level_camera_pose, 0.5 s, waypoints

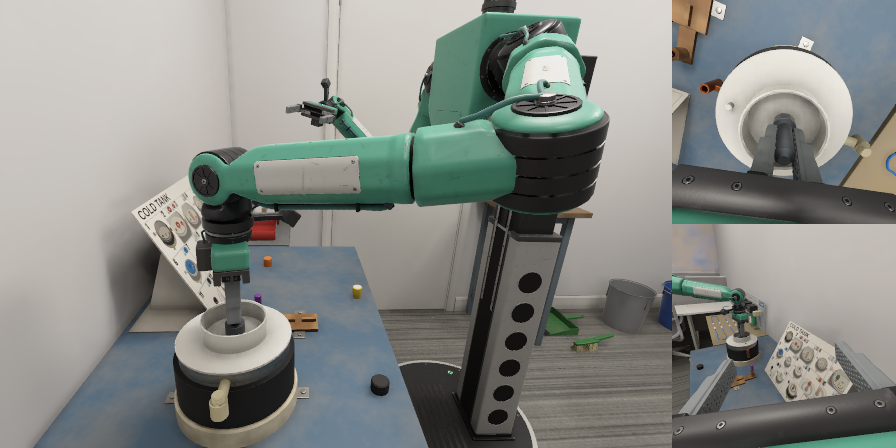R -94 39 1161, -41 8 -91, -90 -21 38, 110. L -144 306 469, 0 100 0, 29 0 -96, 17. Base. Camera 471, 1 32 95, 100 -4 0
R476510540459508409410479538110 L464576367500600500529500404017 B500500500

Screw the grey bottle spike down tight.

L464576368499600500532501405027 B501500500
